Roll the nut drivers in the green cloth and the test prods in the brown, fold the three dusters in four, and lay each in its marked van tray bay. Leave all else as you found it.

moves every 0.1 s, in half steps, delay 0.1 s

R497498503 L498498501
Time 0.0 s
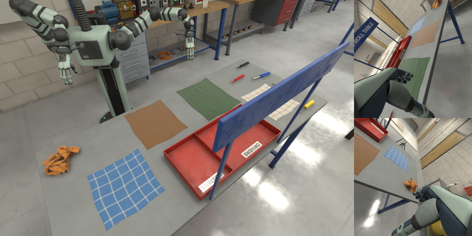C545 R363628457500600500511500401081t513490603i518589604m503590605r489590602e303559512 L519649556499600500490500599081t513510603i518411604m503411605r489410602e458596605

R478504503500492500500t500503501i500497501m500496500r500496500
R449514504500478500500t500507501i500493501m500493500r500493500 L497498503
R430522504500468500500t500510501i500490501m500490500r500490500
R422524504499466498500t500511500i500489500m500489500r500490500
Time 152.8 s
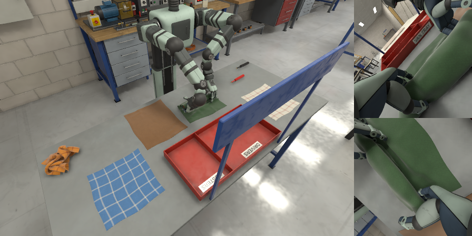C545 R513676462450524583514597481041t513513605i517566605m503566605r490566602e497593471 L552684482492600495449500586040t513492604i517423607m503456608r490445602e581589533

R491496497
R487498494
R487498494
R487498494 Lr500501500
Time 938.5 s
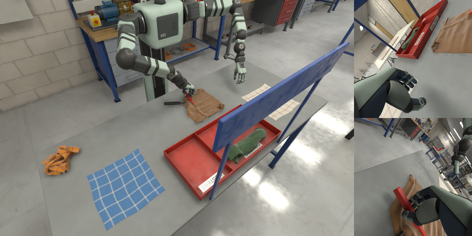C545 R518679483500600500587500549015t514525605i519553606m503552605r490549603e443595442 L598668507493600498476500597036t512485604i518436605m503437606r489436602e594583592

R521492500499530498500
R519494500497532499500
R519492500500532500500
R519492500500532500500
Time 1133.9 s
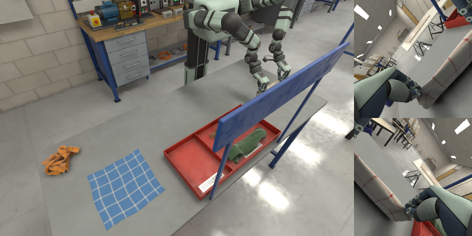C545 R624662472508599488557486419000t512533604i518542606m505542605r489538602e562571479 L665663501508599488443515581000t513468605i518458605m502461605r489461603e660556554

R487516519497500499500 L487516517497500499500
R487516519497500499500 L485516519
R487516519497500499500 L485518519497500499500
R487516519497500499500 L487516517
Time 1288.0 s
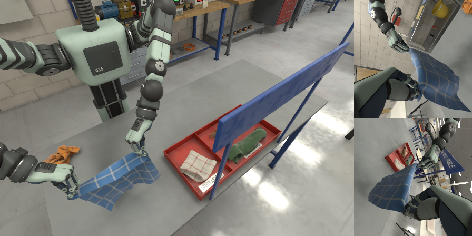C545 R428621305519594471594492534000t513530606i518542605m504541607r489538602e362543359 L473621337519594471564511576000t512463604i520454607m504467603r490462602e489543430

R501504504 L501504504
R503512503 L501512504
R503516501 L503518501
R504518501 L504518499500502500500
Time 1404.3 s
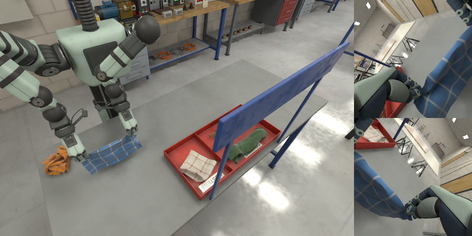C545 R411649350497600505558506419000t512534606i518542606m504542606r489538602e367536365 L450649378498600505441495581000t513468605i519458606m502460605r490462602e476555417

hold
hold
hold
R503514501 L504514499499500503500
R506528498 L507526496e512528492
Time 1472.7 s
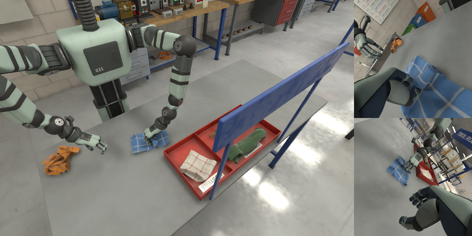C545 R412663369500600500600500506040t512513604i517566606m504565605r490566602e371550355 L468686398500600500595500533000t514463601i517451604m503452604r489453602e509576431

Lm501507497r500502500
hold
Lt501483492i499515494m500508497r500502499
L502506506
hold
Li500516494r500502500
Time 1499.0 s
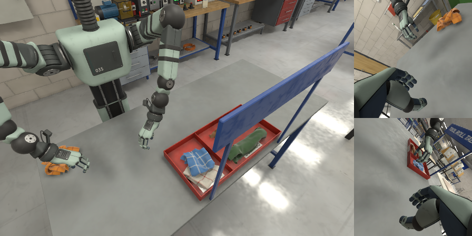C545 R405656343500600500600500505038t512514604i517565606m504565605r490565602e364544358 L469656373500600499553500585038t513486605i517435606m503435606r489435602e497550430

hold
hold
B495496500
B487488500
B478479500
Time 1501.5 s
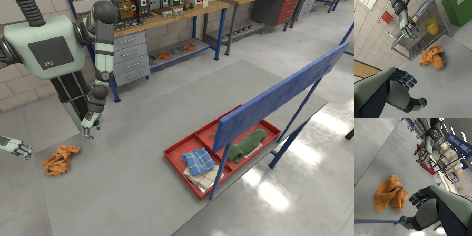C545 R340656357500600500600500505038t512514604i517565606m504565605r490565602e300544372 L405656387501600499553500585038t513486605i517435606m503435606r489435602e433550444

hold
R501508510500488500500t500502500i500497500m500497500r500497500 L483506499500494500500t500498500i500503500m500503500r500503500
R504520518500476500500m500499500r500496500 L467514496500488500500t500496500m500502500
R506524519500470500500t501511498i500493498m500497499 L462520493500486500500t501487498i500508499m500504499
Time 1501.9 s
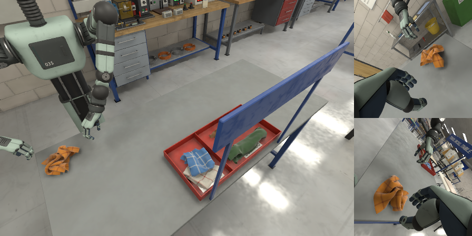C545 R341657359500600500599500511036t513515604i517564606m504563605r490564602e302546371 L403657386500600500550500587036t513485605i517437606m503437606r489436602e431551442

R507524517500470500500t500502500i500498500m500498500 L462520493500486500500t500498500i500501500m500501500
R508524518500470500500t500505500i500496500m500498500 L465520495500486500500
R508524518500470500500t501512498i500492499m500495499 L465518495500488500500
R509524520500470500500t500500501i500499500m500499500 L465518495498488501500
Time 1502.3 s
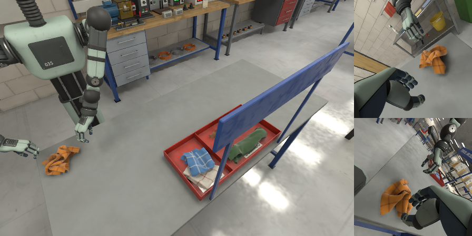C545 R343663362500600500594500533027t513521604i517559605m504561605r490561602e307551368 L395662384501600500541500591030t513481604i517439606m503438605r489438602e425554437

R506524519500470500500t500495501i500503500 L462518493498486501500
R506522517500472500500 L462518493500486500500
R506522517500474500500 L467518494501488502500
R504514513500482500500 L479510499501492502500
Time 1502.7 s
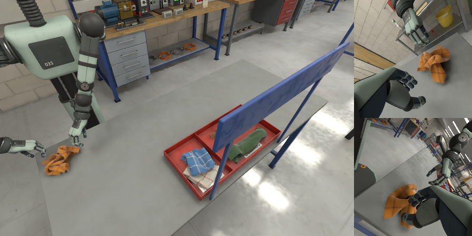C545 R344668365500600500586500551027t513520605i517559605m504560605r490561602e311555367 L388666382500600500533500595031t513482605i517439606m503438605r489438602e420557433

hold
hold
hold
hold
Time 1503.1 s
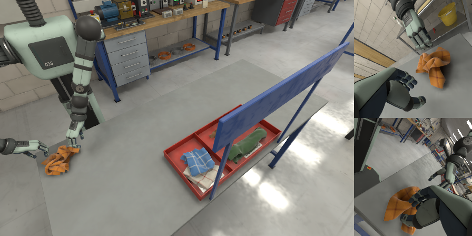C545 R345670366500600500582500558029t513518605i517560605m504560605r490561602e314557366 L385667382500600500529500596031t513482605i517439606m503438605r489438602e419558431

L501500502
R500498500
R498498501 L501500502
L501500502
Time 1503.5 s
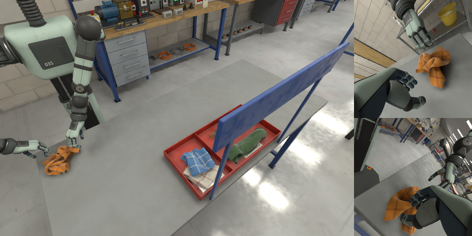C545 R344670366500600500582500558029t513518605i517560605m504560605r490561602e313557366 L385667382500600500529500596031t513482605i517439606m503438605r489438602e419559431

hold
hold
R501506504498502501500t500501500i500499500m500499500r500498500 L492508501t500499500i500502500m500502500r500502500
R501512504t500505499 L484516497t500496499i500503499
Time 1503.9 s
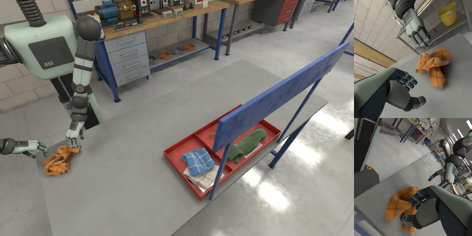C545 R344670366500600500582500557029t513518605i517560605m504560605r490561602e313557366 L385667381500600500529500596031t513482605i517439606m503438605r489438602e419559431

R499516504500502500500t500501500 L479518494t500499500i500502500
R499516504 L479518494499500498500
R500516506499502498500 L479518494e499530490
R500516506 L481516494e510538492
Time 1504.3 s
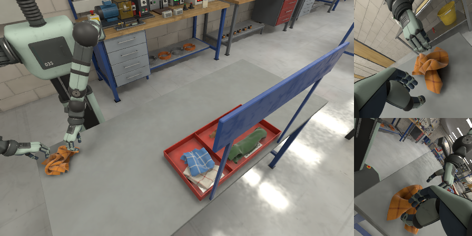C545 R344674366500600500583500556027t513520605i517559605m504559605r490559602e314560365 L380672380500600500530500596028t513481604i517441606m503440605r489440602e415563429

R502516506500504500500 L482518495e504534492
R501514504 L482518497e499534492
R499516504 L487520498e507534496
R499518504 L494522500e507536496
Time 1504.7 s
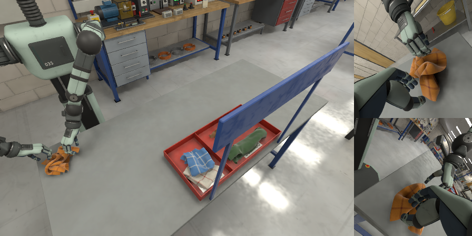C545 R344678367501600500584499554027t513519605i517559605m504559605r490559602e314564364 L376677378501600500529500596028t513481604i517441606m503440605r489440602e417572427

R501520502 L499524503
R501520502 L499524503
R501520502 L497524503
R501518502 L498522501
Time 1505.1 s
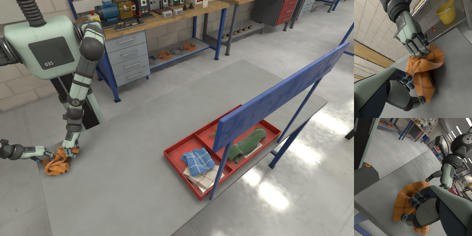C545 R344683367501600500584499554027t513519605i517559605m504559605r490559602e314569363 L376682378500600500529500596028t513481604i517441606m503440605r489440602e417577426

L499514503
R499502504
hold
hold
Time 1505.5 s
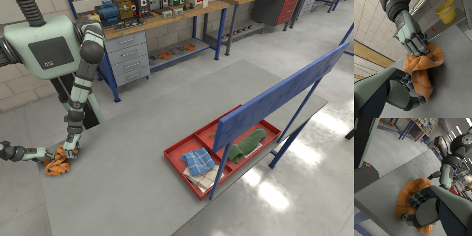C545 R344684367501600500584499554027t513519605i517559605m504559605r490559602e314570362 L376684378501600500529500596028t513481604i517441606m503440605r489440602e416579426

R501498502
R501498502
hold
L501496502
hold
L499498503
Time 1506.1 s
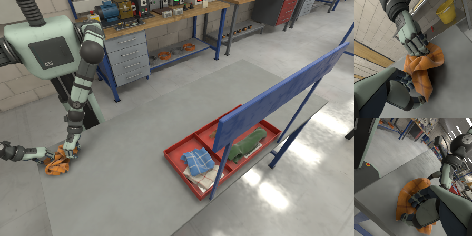C545 R344684367501600500584499554027t513519605i517559605m504559605r490559602e314570362 L376684378501600500529500596028t513481604i517441606m503440605r489440602e416579426

hold
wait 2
R497500505 L499500503
R494500508 L499502503
R494500508
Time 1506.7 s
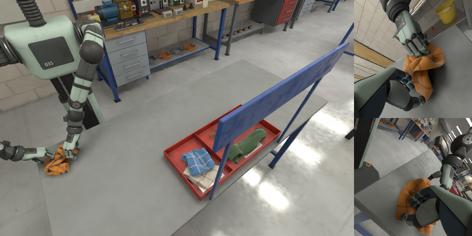C545 R344684367500600500584499554027t513519605i517559605m504559605r490559602e314571362 L375685378500600500529500596028t513481604i517441606m503440605r489440602e416579426

hold
L499498504
hold
hold
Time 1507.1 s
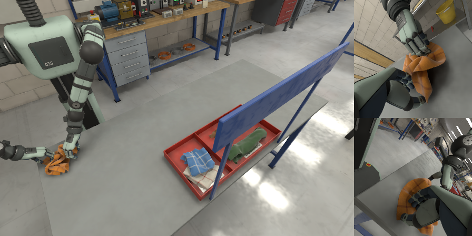C545 R343684368501600500584499554027t513519605i517559605m504559605r490559602e314571362 L375685378500600500529500596028t513481604i517441606m503440605r489440602e416579426

hold
L501500502
R501500502 L501502502
R501502502 L501504502
R501502504 L501504502
R501502504 L501506504
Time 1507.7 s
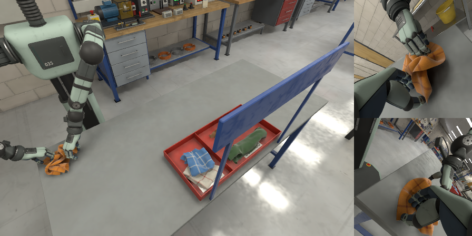C545 R343685367501600500584499554027t513519605i517559605m504559605r490559602e314571362 L375685378501600500529500596028t513481604i517441606m503440605r489440602e416580425

R501502502 L501506504
R501504502 L501506504i500499500
Lt500499500
Rt500501500
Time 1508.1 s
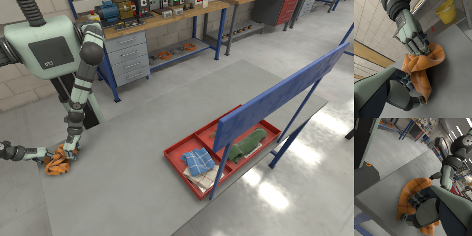C545 R344685368501600500584499554028t513519605i517559605m504559605r490559602e314572362 L375686377500600500529500596028t513481604i517441605m503440605r489440602e416580425

L501504504
Rm499501501
Li501499500
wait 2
Rt500504500i500497500m500497500r500496500 Lt500497500i500504500m500504500r500504500
R499502503t500506500i500496500m500495500r500494500 Lt500495500i499505500m500505500r500505500
Ri500496500 Li499505500m500505500r500505500
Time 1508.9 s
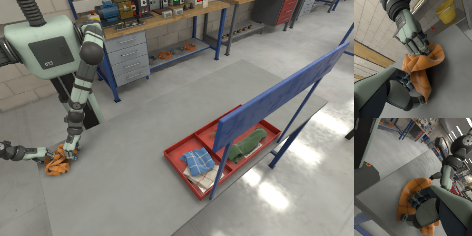C545 R344685368501600500584499554026t513519605i517559605m503558605r490559602e314572362 L375686378500600500529500596028t513481604i518440605m503441605r489440602e416580425

Rt500505500i500496500m500495500r500494500 Lt500495500i500506500m500505500r500505500
Rt500505500i500496500m500496500r500494500 L501504502t500494500i500506500m500505500r500505500
Rt500505500i500496500m500495500r500494500 Lt500494500i500506500m500505500r500505500
Rt500506500i500495500m500495500r500494500 Lt500493500i500506500m500505500r500505500
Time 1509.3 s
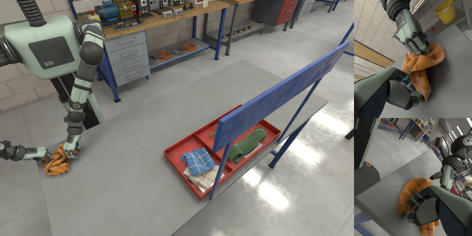C545 R344685368501600500584500554015t512525605i517554605m503552605r490551603e314572362 L375686378500600500530500596020t512480605i518447606m503447605r489447602e416580425

Rt500506500i500495500m500495500r500494500 Lt500491499i500506500m500505500r500505500
R500504500t500506500i500495500m500495500r500494500 Lt500490499i500506500m500506500r500505500
Rt500506499i500495500m500495500r500494499 L502502499t501490499i500506500m500506500r500505500
Rt500506499i500495500m500495500r500494499 Lt501492499i500507498m500506499r500506500
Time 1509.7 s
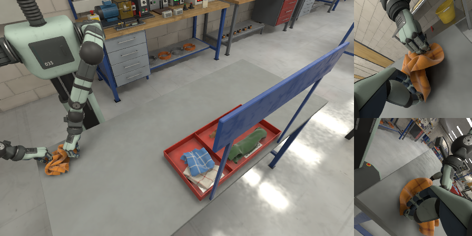C545 R344685368501600500584500554003t512531605i517548605m503545605r489543603e314572362 L375686378501600501530499596007t512474605i518455606m503454606r489454602e416580425

R501502502t500506500i500495500m500495500 L501504502t500493499i500506498m500506499r500506500
Ri500494499m500495500 Lt500494500m500505500r500506500
R499502503t500505500i500494498 Lt500493500i500501500
Rt501508497m501498499 Lt501491497i499505498m500501499
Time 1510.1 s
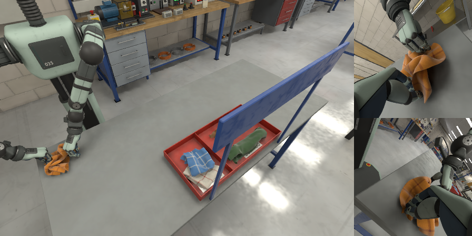C545 R344685368501600500584499554000t512535605i518543606m503540606r489538602e314572362 L375686378500600500529500596000t512469606i518461605m503461605r489460603e415580425

Rt502519492i499489495m501494497 Lt503479492i498510495m501505497
Rt504530486i498484492m501492495 L503504501t504470485i498516491m501508495
Rt505531485i498482491m501491495 Lt505469484i497516491
Lt504473486i495513493m501509496
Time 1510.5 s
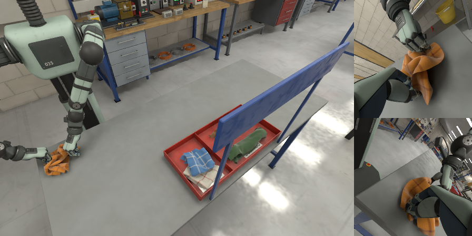C545 R344685368501600500584499554000t512539604i518542605m504539605r490538602e314572362 L375686378500600500530500596000t512464604i520463604m504462605r489462602e416580425

R499504503 Li497515492
R499502503 L501504504
hold
Li497516491
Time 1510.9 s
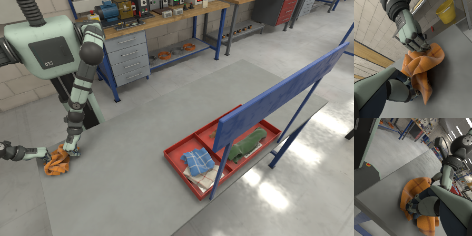C545 R344685368501600500584499554000t512541604i518541605m504539605r490538602e314572362 L375686378500600500530500596000t510463604i518461604m503463605r489462602e415580425

R498504501
hold
L503506503
R499502503
Lm502506496
L503504503
hold
R500504500
hold
R498502501
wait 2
R499494503 L504498505
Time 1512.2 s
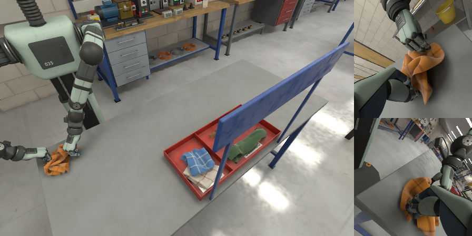C545 R344685368501600500584499554000t512541604i518541605m504539605r490538602e314572362 L375686378500600500530500596000t511463604i518461604m503463605r489462602e415580425

R499484503 L506492504500498500500
R501478502 L506486504
R501476504 L504484505
R501476504499500503500 L502484506
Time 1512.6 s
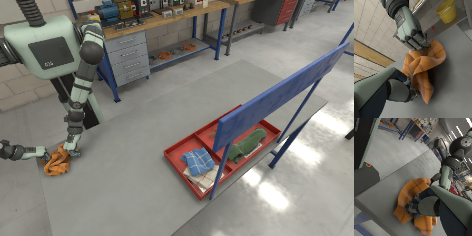C545 R343683367501600500584499554000t512541604i518541605m504539605r490538602e314569363 L376685378500600500529500596000t511463604i518461604m503463605r489462602e416579426

R499476503 L502484506
R501478502 L504484505
R501478502t501496500i500501500m499503500r500504500 L503486503501500502500
R501486502 L503490503
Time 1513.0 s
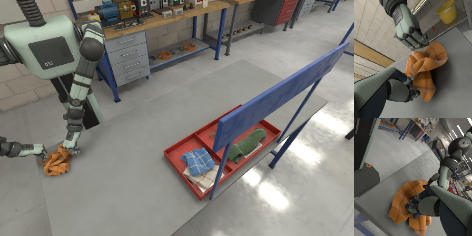C545 R343678368500600500584501554000t512541604i518541605m504539605r490538602e314564364 L376681378500600500529500596000t511463604i518461604m503463605r489462602e417576426

hold
Rt501507497i499492498m499500500
Rt501505498i500494498
Rt500501499i500496499m500501501
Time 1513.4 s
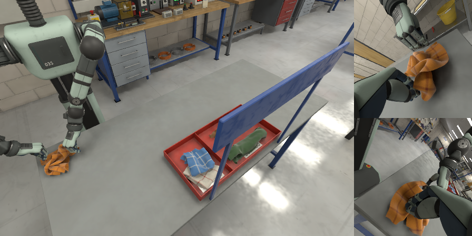C545 R343676367499600500584501554000t512539603i518544606m503540604r490542602e314563364 L376680378500600500529500596000t511463604i518461604m503463605r489462602e418575427

Rt500499500i500498500m500502501
hold
hold
R501500504t500498500i500499500
hold
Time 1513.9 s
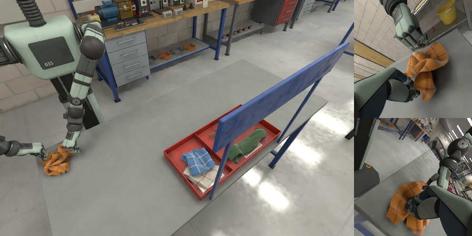C545 R343676367499600500584501554000t512539603i519543606m503540605r490542602e314563364 L376680378500600500529500596000t511463604i518461604m503463605r489462602e418575427

R501498504m499502501
Rt500500499
hold
Rt500501499i499498499
Rm501500500
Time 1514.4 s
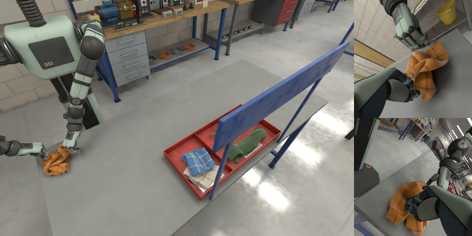C545 R344676368499600500584501554000t511538603i519543606m502542605r490542602e314563364 L376680378500600500529500596000t511463604i518461604m503463605r489462602e418575427

Rt500502500i500498500m500499500
Rt500498500i500502500m500502500r500503501
Rt500488502i501510502m499509501r500508501
Rt500478501i500519501m499519501r500517501
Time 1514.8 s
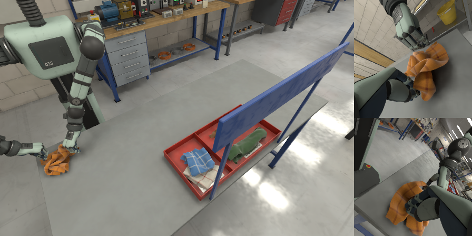C545 R344676368499600500584501554000t511537603i519542606m502542605r489543602e314563364 L376680378500600500529500596000t511463604i518461604m503463605r489462602e418575427

Rt501479501i501521501m500516500r500519500
Ri500515499m501511499r500513499
Rt501494500i499507498m501507499r500507499
Rm501504500
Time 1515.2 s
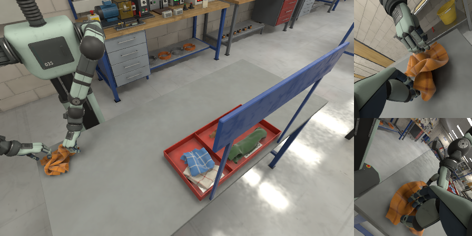C545 R344676368499600500584501554033t512515604i520563607m502560605r489562602e314563364 L376680378500600500529500596000t511463604i518461604m503463605r489462602e418575427

hold
Rt500501501i499500500
hold
Rt500501500
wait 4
R498502507500496500500
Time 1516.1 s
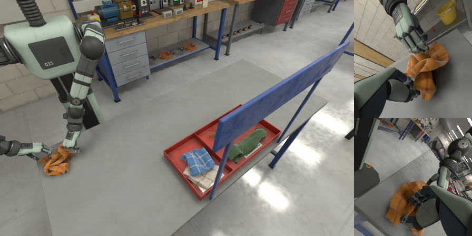C545 R344676368499600500584501554035t512515604i518563606m503563606r489564602e314563364 L376680378500600500529500596000t511463604i518461604m503463605r489462602e418575427

R497506511502490499500
R496508514502488499500
R497508511499490498500
R499512509499494498500
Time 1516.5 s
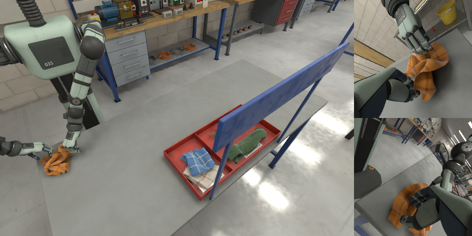C545 R343678369500600501580500560035t512515604i518563606m503563606r489564602e315564364 L376680378500600500529500596000t511463604i518461604m503463605r489462602e418575427

R500514506
R499516504
R499516504
R501516504
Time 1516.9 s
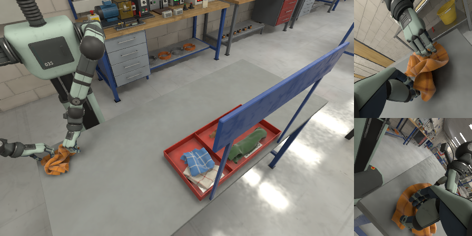C545 R343682370501600501579499561035t512515604i518563606m503563606r489564602e316567363 L376680378500600500529500596000t511463604i518461604m503463605r489462602e418575427

R501516504
hold
hold
hold
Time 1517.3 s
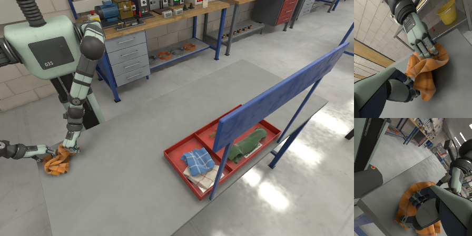C545 R343684370501600501579499561035t512515604i518563606m503563606r489564602e316570363 L376680378500600500529500596000t511463604i518461604m503463605r489462602e418575427

hold
R499500504
R499502504
R501504502
R501504502
R501502502
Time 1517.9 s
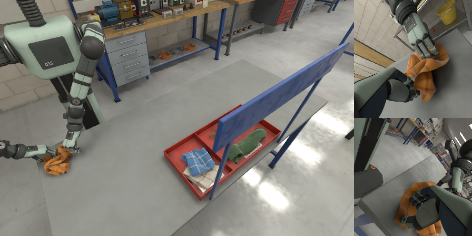C545 R343685370501600501579499561035t512515604i518563606m503563606r489564602e316571362 L376680378500600500529500596000t511463604i518461604m503463605r489462602e418575427

R501502502
R501504502
hold
Rm501501500
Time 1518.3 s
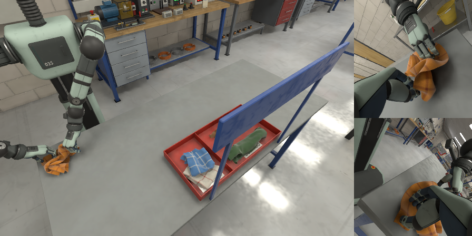C545 R343685370501600501579499561035t512515604i518563606m503563605r489564602e316572362 L376680379500600500529500596000t511463604i518461604m503463605r489462602e418575427

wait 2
Rt501501501r500500501
hold
Ri500500499
Rt500501500
R499504503499500503500m499500500
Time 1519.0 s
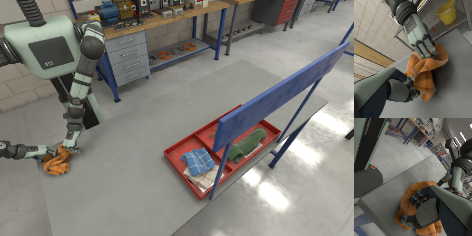C545 R343685370501600500579499561035t513515605i518563605m504563605r489563603e316571362 L376680379500600500529500596000t511463604i518461604m503463605r489462602e418575427

Ri500500501
R499504504499500503500i500500501r500500499
hold
R499504503
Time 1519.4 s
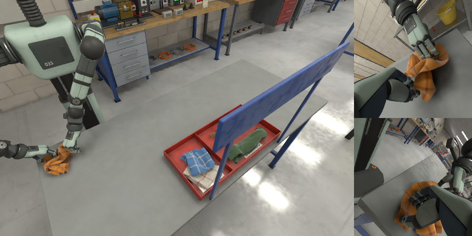C545 R343685371499600499579501561034t513516605i518562605m503563605r489563602e317571363 L376680379500600500529500596000t511463604i518461604m503463605r489462602e418575427

Rt500501499
Ri500501500
Rt500500499
Rt500499500
hold
Rm501500501
Rt500503500i500497500m500497500r500497500
Rt500504500i500495500m500495500r500496500
Rr500496500
Rt500504500i500495500m500496500r500496500
